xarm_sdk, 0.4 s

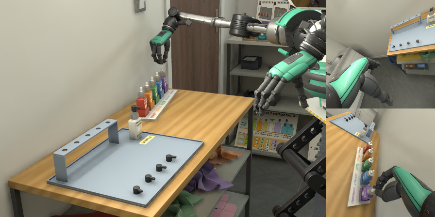R 507 -620 161, 4 4 -100, 79 61 5, 10, tips 16 34 124, 24 58 125, 6 60 125, -10 43 56, -22 42 51. L 370 363 274, 0 0 -100, -100 0 0, 96, tips 15 12 123, 21 -106 124, 4 -106 125, -13 -107 122, -28 -104 102. Base. Camera 797 1288 636, -14 -93 -34, -99 16 -3
right.set_servo_cartesian([507.2, -619.6, 160.7, 177.0, -0.3, 127.5])
right.set_gripper_position(86)
right.move_thumb(15.6, 34.0, 124.3)
right.move_index(24.1, 57.5, 125.2)
right.move_middle(5.7, 59.9, 125.1)
right.move_ring(-10.0, 43.1, 55.8)
right.move_little(-21.8, 41.7, 51.0)
left.set_servo_cartesian([370.3, 363.2, 274.4, 180.0, 0.0, -90.1])
left.set_gripper_position(850)
left.move_thumb(15.0, 12.0, 123.1)
left.move_index(21.1, -105.7, 124.2)
left.move_middle(4.0, -106.2, 125.3)
left.move_ring(-12.6, -106.9, 121.5)
left.move_little(-28.1, -104.4, 102.2)
base.move(0.0, 0.0, 0.0)

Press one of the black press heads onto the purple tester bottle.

right.set_servo_cartesian([508.2, -620.4, 157.4, 179.3, 0.1, 127.5])
right.set_gripper_position(0)
right.move_thumb(15.9, 51.0, 118.3)
right.move_index(22.1, 50.2, 122.2)
right.move_middle(5.5, 50.5, 120.8)
right.move_ring(-10.2, 43.4, 55.6)
right.move_little(-21.4, 41.7, 51.0)
left.set_servo_cartesian([370.2, 363.5, 274.4, 180.0, 0.0, -90.0])
base.move(-0.1, -0.1, 0.0)
